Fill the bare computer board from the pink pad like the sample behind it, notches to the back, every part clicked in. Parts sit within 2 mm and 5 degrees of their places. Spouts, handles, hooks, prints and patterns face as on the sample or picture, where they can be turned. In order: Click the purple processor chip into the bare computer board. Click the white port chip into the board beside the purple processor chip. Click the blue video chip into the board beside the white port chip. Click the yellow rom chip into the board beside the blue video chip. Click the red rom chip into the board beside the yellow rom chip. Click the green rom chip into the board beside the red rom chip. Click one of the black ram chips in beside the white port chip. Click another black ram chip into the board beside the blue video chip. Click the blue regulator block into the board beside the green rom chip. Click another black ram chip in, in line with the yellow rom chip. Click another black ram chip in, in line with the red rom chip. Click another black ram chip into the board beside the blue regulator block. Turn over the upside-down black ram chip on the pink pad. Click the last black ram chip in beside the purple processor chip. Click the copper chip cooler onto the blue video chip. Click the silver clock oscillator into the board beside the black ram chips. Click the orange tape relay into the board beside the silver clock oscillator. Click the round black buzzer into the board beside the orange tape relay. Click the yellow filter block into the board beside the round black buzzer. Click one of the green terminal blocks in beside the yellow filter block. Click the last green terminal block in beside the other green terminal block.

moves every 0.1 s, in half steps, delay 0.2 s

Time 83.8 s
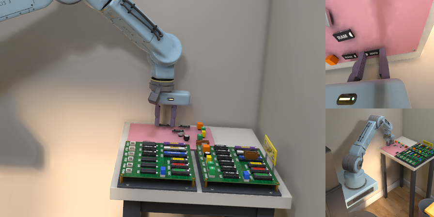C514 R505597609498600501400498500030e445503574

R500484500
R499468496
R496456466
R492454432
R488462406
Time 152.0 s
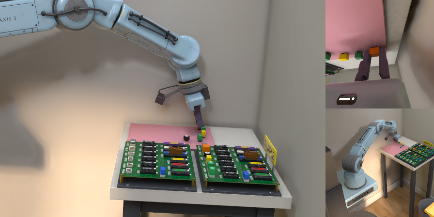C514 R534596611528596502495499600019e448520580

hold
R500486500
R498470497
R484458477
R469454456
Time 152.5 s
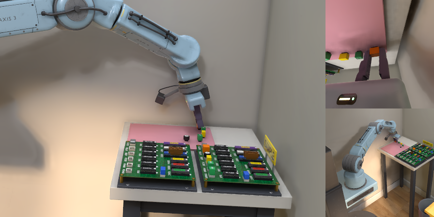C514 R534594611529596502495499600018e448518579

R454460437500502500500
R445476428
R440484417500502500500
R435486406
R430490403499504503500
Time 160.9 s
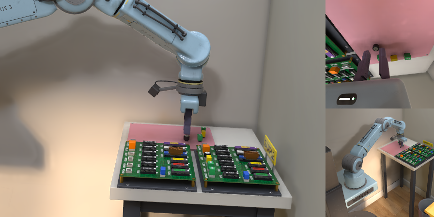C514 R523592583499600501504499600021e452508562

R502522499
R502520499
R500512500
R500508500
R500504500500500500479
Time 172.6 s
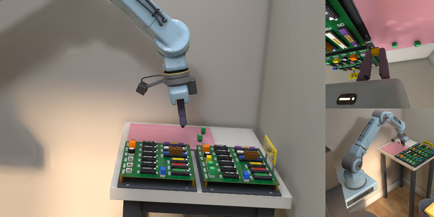C514 R516583566520598500502500600016e441483552

R429500405
R432504409
R437508417
R447514427498498501500
R461520447
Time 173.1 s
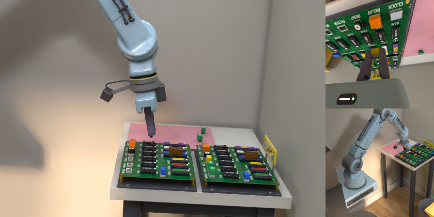C514 R497583541519598501501499600016e433471535

R477526470
R491526487
R499518498
hold
hold
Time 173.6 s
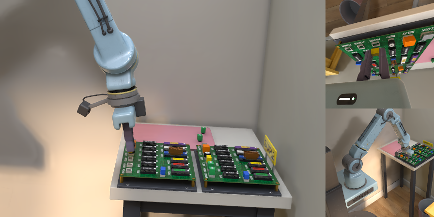C514 R490589530519598500500500600016e434472529

R501506502
R503512501
R503514501
R503514501
R501518502
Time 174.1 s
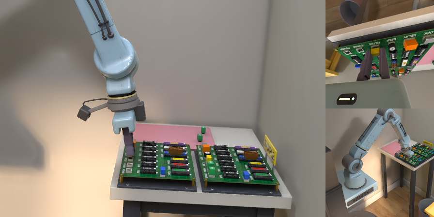C514 R490592530519598500500500600016e435474529

R501526502
R501528502
hold
hold
R501516502
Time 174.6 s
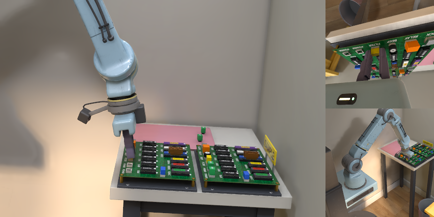C514 R490592530520598499501500600016e436474530

R498506501
R498504501
R498502501501500502510
R498502501501500502504
hold
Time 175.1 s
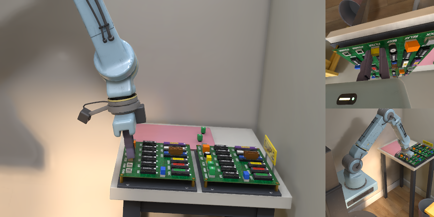C514 R490592530519598500500500600016e435474530

hold
hold
hold
R500484500
R503468505
R521460530
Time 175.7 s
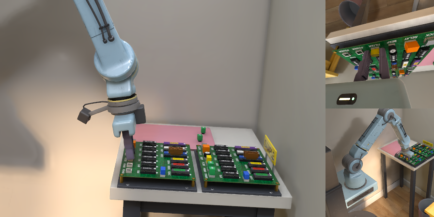C514 R490590531519598501500499600021e435473529

R541466559
R555476583499500498500
R564486599
R567494604501502497500
R569496603
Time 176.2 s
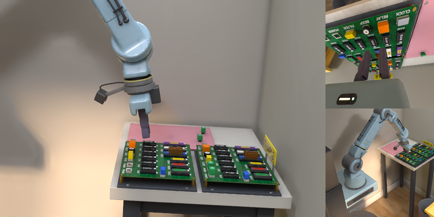C514 R503583551519598500501500600020e436474542

R569500603501502497500
R566504602e528556558
R569506606499500496500e528564558
R569508603
R563510595501502497500
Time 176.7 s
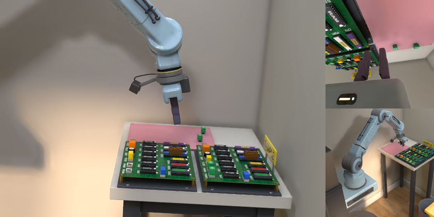C514 R521583580522598500502500600021e443488559

R562514589501502497500
R552518576
R542524561501500497500
R526526538
R511528516
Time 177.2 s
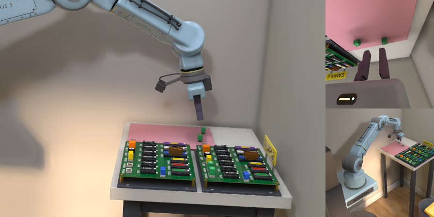C514 R534588601523597500503500600020e450512572

R504518502
R500508500
hold
hold
R503512501
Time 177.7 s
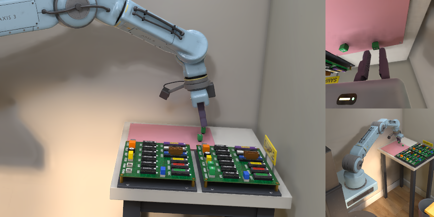C514 R535591601524597500503499600021e451517573

R503522501
R502522499
R500512500
R500508500
R500504500500500500479
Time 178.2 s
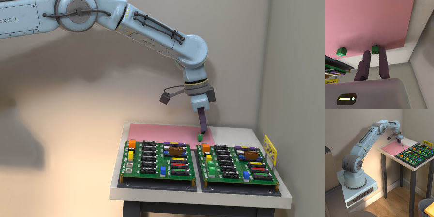C514 R535595601524597500503499600021e451520573

hold
hold
hold
hold
hold
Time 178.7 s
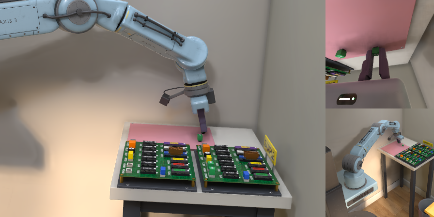C514 R535596601524597500503499600014e451521573

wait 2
R500484500
R497468495
R483456473
R467458445
R455464424
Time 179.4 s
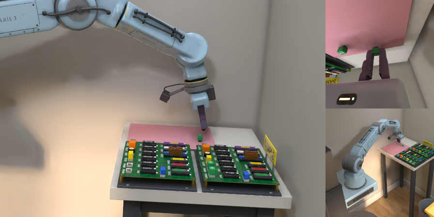C514 R534590599524597500503499600013e450514572

R450476413
R445484407
R442488402
R439492399498498501500
R437494395
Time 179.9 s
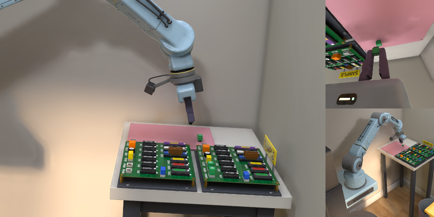C514 R522584578524597500503499600013e443488558

R437496395
R439498394
R440500396501498502500
R441502397
R442506399500498500500
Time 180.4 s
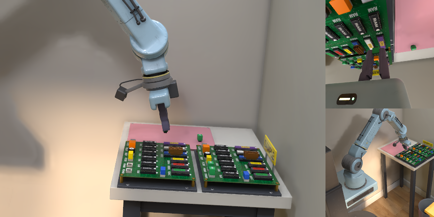C514 R506583549524597500502500600013e436474540

R446508408
R452514421
R464518437
R479524463
R491528487
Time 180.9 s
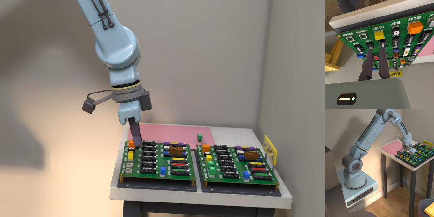C514 R491586522524597501500499600013e431470523

R500520500
hold
R500500500
hold
hold
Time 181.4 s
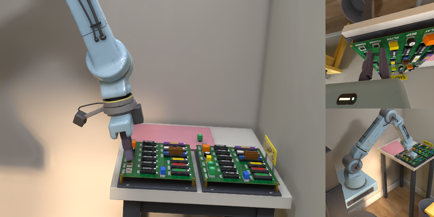C514 R490590521524597500500499600013e433472521

R502502499
R503506501
R503512501
R502514499
R500516500
R501520502
R503522501
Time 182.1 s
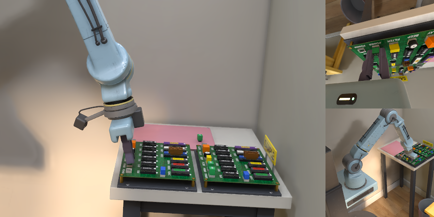C514 R491591521524597500500499600013e434474521

hold
hold
R500512500
R498502501
R498500501
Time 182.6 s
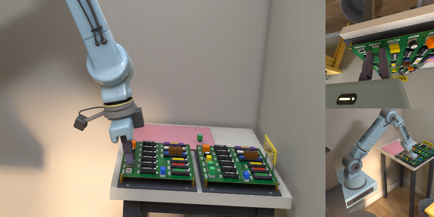C514 R491592521524597500500500600013e434474522

R498500501500500500510
R498498501500500500504
hold
hold
hold
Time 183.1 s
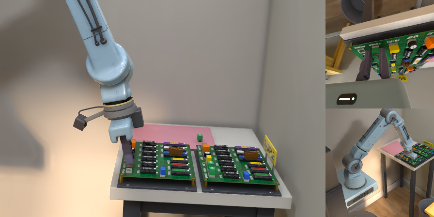C514 R490591521524597500500499600018e434473521

hold
R502482499
R503466505
R523460533499498503500
R546466566501498504500
R560480590500496507500
R568490601500494510503
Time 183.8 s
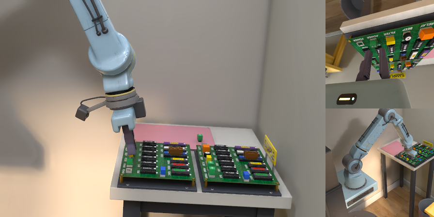C514 R494585526523597501499500600018e432471527

R573496612500494510500
R574500610500494510500
R573504608500492510500
R570508605500492510500
R565510596500494510500
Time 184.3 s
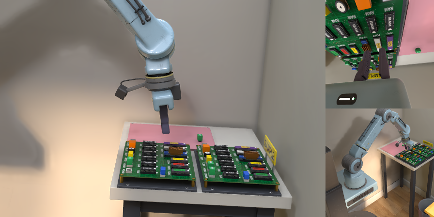C514 R512582555514599501494500600021e443484545

R560512587500496510500
R552518576500496507500
R547524567501496504500
R533528548499498503500
R516530523
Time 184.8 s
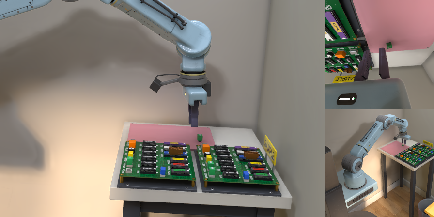C514 R528586579505600501489500599021e453509559

R506522505
R502512499
hold
hold
hold
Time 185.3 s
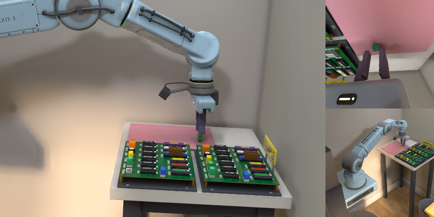C514 R531592584504600501488500599021e454516561

R500512500
R503522501
R503522501
R500512500
hold
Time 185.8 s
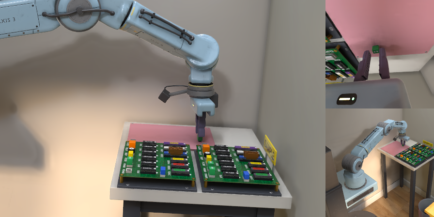C514 R531595584504600501488500599021e455519561

R500502500500500500479
hold
hold
hold
hold
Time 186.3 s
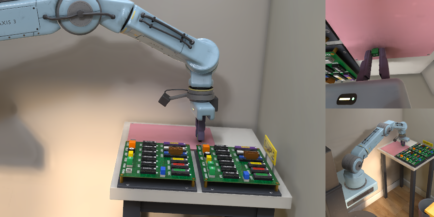C514 R531596584504600501488500599014e455519561

hold
hold
hold
R500484500
R497466495
R482456471
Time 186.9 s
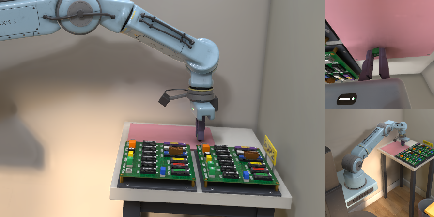C514 R531594584504600501488500599013e455518561

R466458444500502500500
R452464421
R443474408501504502500
R439484401501506502500
R435488396500506500500
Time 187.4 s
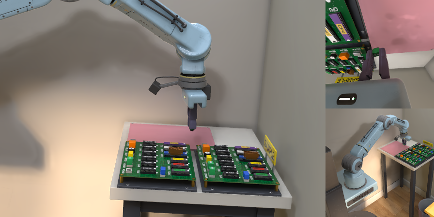C514 R522585567504600501490499600013e449496551

R436492394498506501500
R436494394498506501500
R436498394500506500500
R436500394500506500500
R438504397501506502500
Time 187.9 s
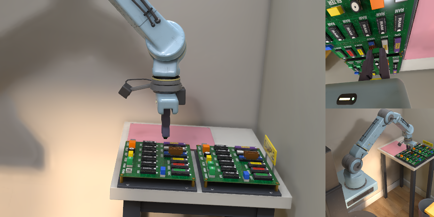C514 R503583535505600501497499600013e440479534

R440506403
R450512418498504501500
R463520440
R479526466
R493528486
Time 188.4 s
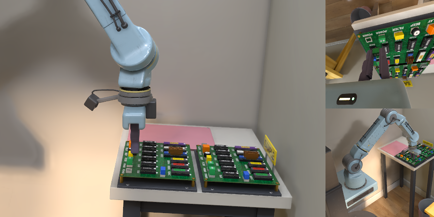C514 R491586514504600500500500600013e434474520

R499520498
hold
hold
hold
R503504501
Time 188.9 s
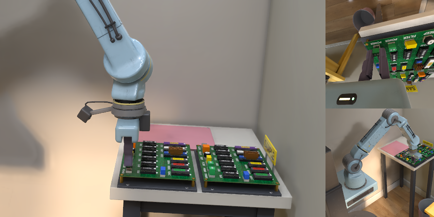C514 R490590512504600500500500600013e436476518

R506508501
R503512501
R500514500
R501514502
R501518502
R501524502
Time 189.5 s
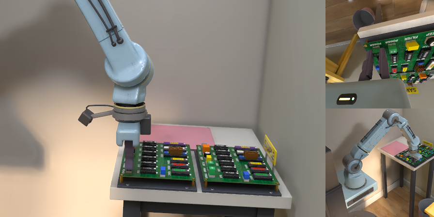C514 R490592512504600500500500600013e437478518

R501530502
hold
hold
R501514502
R501502502
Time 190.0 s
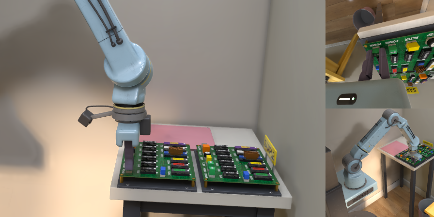C514 R490592512504600499501501600013e437478519

R501500502
R501498502502500499510
R501498502502500499504
hold
hold
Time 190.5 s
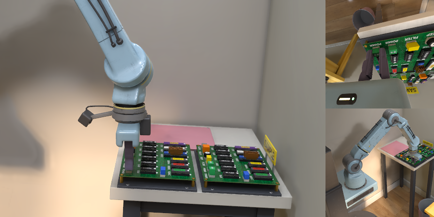C514 R490592513505600501500499600023e437478518

hold
hold
R500484500
R500464500
R497442499
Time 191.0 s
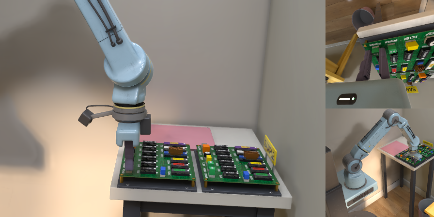C514 R490589513505600501500499600018e436477518

R493426500499500503512
R482418503
R476416504499500503500
R476432504
R483456504
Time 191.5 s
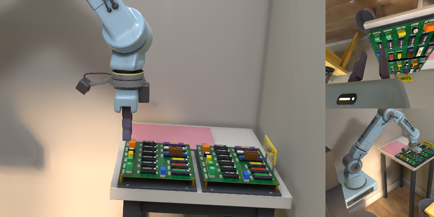C514 R487570513503600500501500600030e425465521

R490478502501500502500
hold
hold
hold
hold
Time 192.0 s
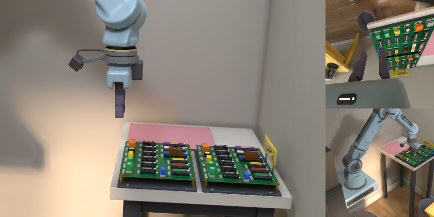C514 R484564513502600501501499600030e421461521

hold
hold
hold
hold
hold
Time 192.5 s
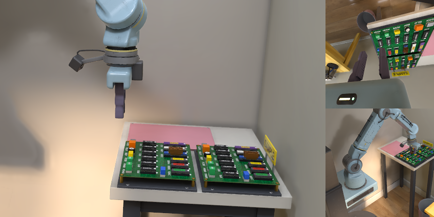C514 R484564513502600501501499600030e421461521

hold
hold
hold
hold
hold
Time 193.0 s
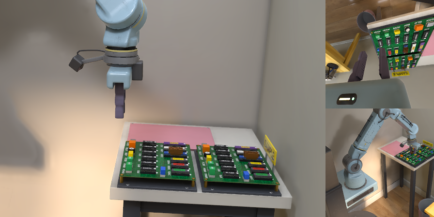C514 R484564513502600501501499600030e421461521

done
